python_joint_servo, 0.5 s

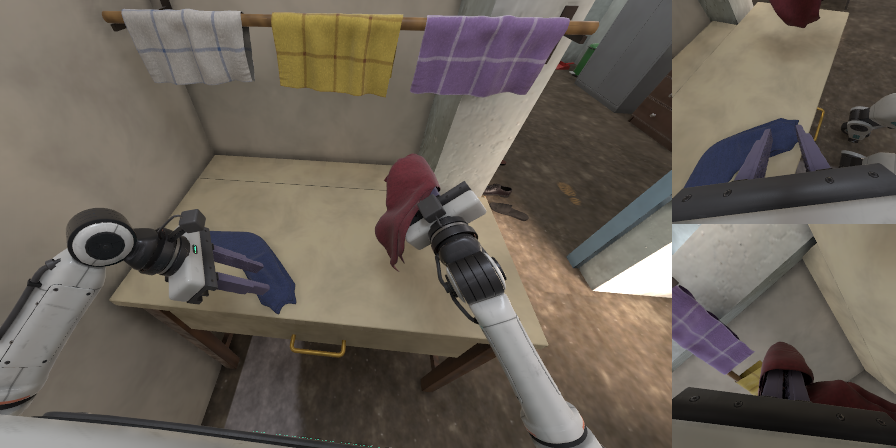R joints 8 15 -25 117 163 31 169, 598 -107 1018, 97 25 0, -18 71 -68, 5. L joints 1 38 -1 129 64 -89 -28, 389 192 878, 28 -50 -82, -87 -49 0, 44. Torso joints 373. Base. Head 6 49. Camera 148 8 1339, 66 7 -75, 10 -100 0
right.servo_j([0.138, 0.262, -0.431, 2.036, 2.842, 0.547, 2.950])
right.gripper.move(0.005)
left.servo_j([0.010, 0.668, -0.021, 2.257, 1.109, -1.556, -0.486])
left.gripper.move(0.044)
torso.move(0.373)
base.move(0.000, 0.000, 0.000)
head.move(0.099, 0.850)

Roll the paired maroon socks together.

right.servo_j([0.115, 0.362, -0.424, 2.127, 2.856, 0.730, 2.922])
right.gripper.move(0.004)
left.servo_j([0.009, 0.668, -0.022, 2.256, 1.108, -1.555, -0.487])
